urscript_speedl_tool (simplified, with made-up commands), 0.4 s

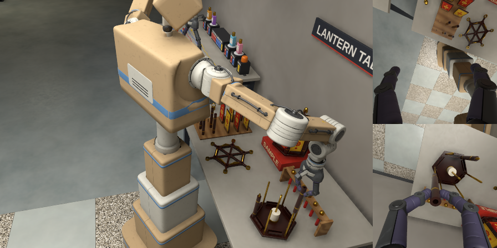R 469 902 746, -1 100 1, -48 -1 88, 12, tips 0 -14 145, 0 15 146. L 41 659 1541, 0 100 0, 60 0 -80, 126, tips 0 75 146, 0 -74 147. Base. Camera 1231, 1 62 79, 100 -2 0

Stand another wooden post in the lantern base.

right: speedl(in_tool([0.000, 0.000, 0.036, 0.00, 0.00, 0.02]), a=5)
right: rq_move(255)
right: set_thumb([0.000, 0.000, 0.000])
right: set_index([0.000, 0.000, 0.000])
left: speedl(in_tool([0.000, 0.000, 0.000, 0.00, 0.00, 0.00]), a=5)
left: rq_move(0)
left: set_thumb([0.000, 0.000, 0.000])
left: set_index([0.000, 0.000, 0.000])
set_base([0.000, 0.000, 0.000])
